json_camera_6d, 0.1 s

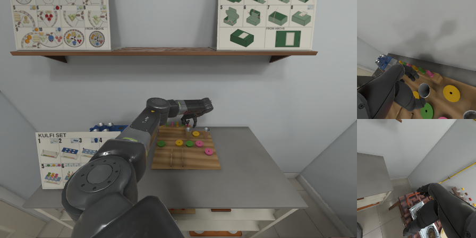R 427 84 12, 0 81 58, 77 -37 52, 96, tips 15 -12 123, 21 106 124, 4 106 125, -13 107 122, -28 104 102. L 77 41 845, 0 81 58, 82 34 -47, 55, tips 14 -12 124, 24 -82 126, 6 -82 125, -10 -40 66, -22 -39 60. Base. Head 50 35. Camera 663, 0 -81 -58
{"right": {"position": [0.427, 0.084, 0.012], "rotation": [-0.638, -0.451, 0.624, 0.770, -0.369, 0.521], "gripper": 0.096, "thumb": [0.015, -0.012, 0.123], "index": [0.021, 0.106, 0.124], "middle": [0.004, 0.106, 0.125], "ring": [-0.013, 0.107, 0.122], "little": [-0.028, 0.104, 0.102]}, "left": {"position": [0.077, 0.041, 0.845], "rotation": [0.576, -0.477, 0.664, 0.817, 0.336, -0.469], "gripper": 0.055, "thumb": [0.014, -0.012, 0.124], "index": [0.024, -0.082, 0.126], "middle": [0.006, -0.082, 0.125], "ring": [-0.010, -0.040, 0.066], "little": [-0.022, -0.039, 0.060]}, "base": [0.000, 0.000, 0.000], "head": [0.880, 0.619]}

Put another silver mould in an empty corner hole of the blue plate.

{"right": {"position": [0.427, 0.084, 0.012], "rotation": [-0.638, -0.450, 0.624, 0.770, -0.370, 0.520], "gripper": 0.096, "thumb": [0.015, -0.012, 0.123], "index": [0.021, 0.106, 0.124], "middle": [0.004, 0.106, 0.125], "ring": [-0.013, 0.107, 0.122], "little": [-0.028, 0.104, 0.102]}, "left": {"position": [0.075, 0.041, 0.845], "rotation": [0.576, -0.477, 0.664, 0.817, 0.335, -0.469], "gripper": 0.055, "thumb": [0.015, -0.011, 0.124], "index": [0.024, -0.082, 0.126], "middle": [0.006, -0.082, 0.125], "ring": [-0.010, -0.041, 0.066], "little": [-0.021, -0.039, 0.060]}, "base": [0.000, 0.000, 0.000], "head": [0.879, 0.619]}
